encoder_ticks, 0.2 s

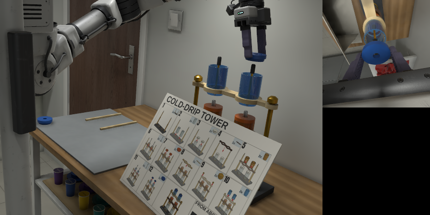R joints -10 114 80 69 62 95 34, 736 -327 415, -4 -26 -97, 99 -17 0, 57. Torso joints 681. Base. Camera -218 -710 548, 77 56 -30, 60 -79 8
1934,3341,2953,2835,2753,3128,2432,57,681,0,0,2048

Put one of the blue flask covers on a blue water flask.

1928,3333,2957,2849,2757,3118,2429,48,681,0,0,2048
